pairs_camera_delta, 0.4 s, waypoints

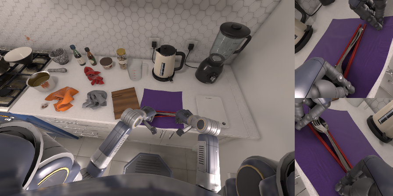R 188 147 676, 1 55 83, -37 -77 52, 0, tips 14 49 124, 23 51 126, 2 46 125, -12 47 122, -28 49 110. L 11 134 685, -2 56 83, -62 65 -45, 0, tips 16 -52 123, 27 -48 125, 5 -39 121, -10 -41 58, -21 -40 53. Base. Head 6 57. Camera 1096, 0 -54 -84

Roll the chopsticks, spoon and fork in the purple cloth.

R: position x=+5 y=+13 z=-5 rotation rx=-1.2 ry=+0.2 rz=-0.2 thumb thumb_x=+5 thumb_y=+27 thumb_z=-14 index index_x=-4 index_y=-18 index_z=-8 middle middle_x=+2 middle_y=-7 middle_z=-4 little little_x=+0 little_y=+1 little_z=+0 | L: position x=+5 y=+15 z=-6 rotation rx=-0.8 ry=-0.4 rz=+0.6 thumb thumb_x=+2 thumb_y=-24 thumb_z=-13 index index_x=-8 index_y=+12 index_z=-6 middle middle_x=-1 middle_y=+6 middle_z=-3 ring ring_x=-1 ring_y=-2 ring_z=-2 little little_x=+0 little_y=-1 little_z=-2 | base forward=+0 left=+0 turn_left=+0.0
